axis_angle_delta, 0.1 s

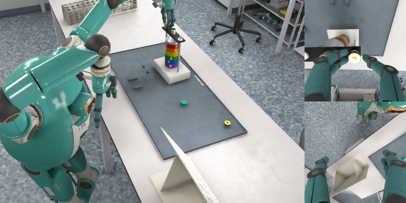R 319 -191 367, 0 0 -100, 1 100 0, 126, tips 0 -75 146, 12 74 147, -12 74 147. L 396 607 278, 0 1 -100, -56 83 0, 34, tips 0 26 145, 12 -25 147, -12 -25 146. Base. Camera 630 -973 1108, -14 74 -65, 98 20 1

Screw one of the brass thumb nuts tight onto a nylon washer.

right position: 0.0 0.0 0.0
left position: 0.0 -0.1 0.0; rotation: 0.00 0.00 1.00 29.5; thumb: 0.0 0.1 0.0; index: 0.0 0.0 0.0; middle: 0.0 0.0 0.0
base: 0.0 0.0 0.0
